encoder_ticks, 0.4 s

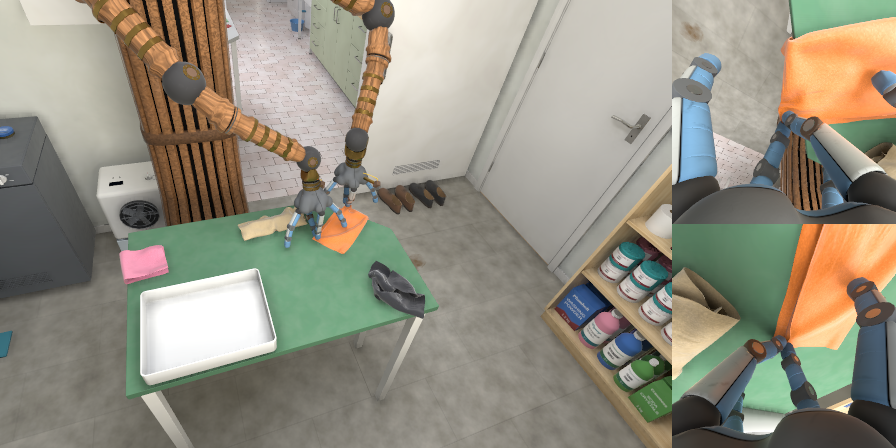R joints -38 52 -95 36 46 -53 85, 502 359 866, 30 6 -95, 94 16 31, 0, tips 0 -9 181, 115 0 177, 0 5 182, -115 0 177. L joints 86 71 -145 95 54 -41 -154, 363 533 866, 0 0 -100, 98 -17 0, 0, tips 0 9 182, 115 0 177, -6 -4 181, -123 0 175. Torso joints 675. Base. Camera 1378 15 1860, -64 30 -70, 34 94 9
1615,2637,970,2460,2577,1442,3012,0,0,-9,181,115,0,177,0,5,182,-115,0,177,3030,2858,393,3131,2657,1578,294,0,0,9,182,115,0,177,-6,-4,181,-123,0,175,675,0,0,2048

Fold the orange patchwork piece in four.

1618,2637,969,2464,2575,1439,3015,20,0,-21,178,140,0,162,0,22,179,-142,0,161,3029,2858,393,3131,2657,1577,294,27,0,27,179,140,0,162,0,-25,180,-142,0,161,675,0,0,2048
